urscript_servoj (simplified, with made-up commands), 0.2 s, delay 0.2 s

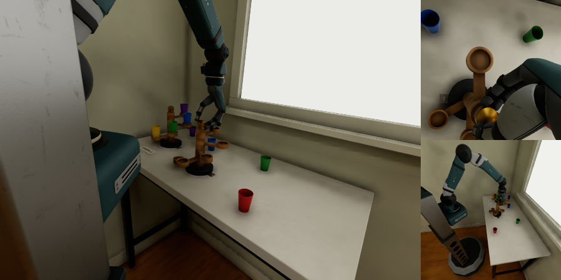R joints 32 27 106 47 50, 473 -219 192, -8 59 -80, 12 -79 -60, 26, tips 14 26 124, 22 64 125, 4 71 125. Torso joints 667. Base. Camera -238 -230 367, 94 -3 -33, -1 -100 6
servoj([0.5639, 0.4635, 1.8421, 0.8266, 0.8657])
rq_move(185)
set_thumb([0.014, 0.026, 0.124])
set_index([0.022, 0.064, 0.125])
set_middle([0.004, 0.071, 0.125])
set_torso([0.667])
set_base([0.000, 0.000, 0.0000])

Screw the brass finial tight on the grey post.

servoj([0.5713, 0.4373, 1.8884, 0.8146, 1.1493])
rq_move(228)
set_thumb([0.017, 0.039, 0.121])
set_index([0.021, 0.058, 0.123])
set_middle([0.004, 0.063, 0.124])
set_base([0.000, 0.000, -0.0005])
